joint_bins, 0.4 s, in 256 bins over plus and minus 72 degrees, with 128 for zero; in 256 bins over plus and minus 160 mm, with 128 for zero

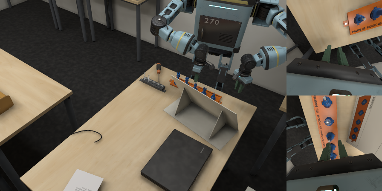R joints 94 20 -101 101 -104 77 -1, 407 -42 871, 0 1 -100, 100 -9 0, 24. L joints 94 48 -103 113 -106 74 23, 403 218 865, 0 -1 -100, -71 -71 1, 21. Torso joints 482. Base. Camera 1688 98 1898, -67 -27 -69, -37 93 0

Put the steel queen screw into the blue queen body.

128 155 128 140 126 126 133 56 128 128 128 128 128 128 128 49 128 128 128 128
